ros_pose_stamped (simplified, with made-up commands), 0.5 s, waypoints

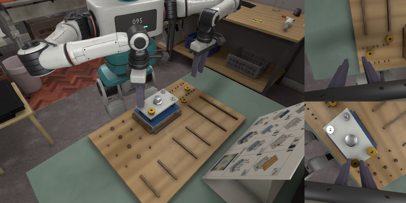R 422 -135 122, 0 0 -100, 84 -54 0, 27. L 359 212 103, 0 0 -100, 20 -98 0, 42. Base. Camera 890 -369 619, -62 38 -69, 51 86 1
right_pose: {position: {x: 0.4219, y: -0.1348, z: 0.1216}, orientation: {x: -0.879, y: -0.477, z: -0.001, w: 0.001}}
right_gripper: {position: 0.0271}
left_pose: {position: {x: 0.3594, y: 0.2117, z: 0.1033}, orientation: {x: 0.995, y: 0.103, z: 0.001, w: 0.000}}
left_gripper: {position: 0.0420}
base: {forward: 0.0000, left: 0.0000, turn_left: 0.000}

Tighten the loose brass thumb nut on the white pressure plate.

right_pose: {position: {x: 0.4219, y: -0.1349, z: 0.1213}, orientation: {x: -0.971, y: -0.240, z: -0.001, w: 0.001}}
right_gripper: {position: 0.0209}
left_pose: {position: {x: 0.3590, y: 0.2117, z: 0.1033}, orientation: {x: 0.995, y: 0.103, z: 0.001, w: 0.000}}
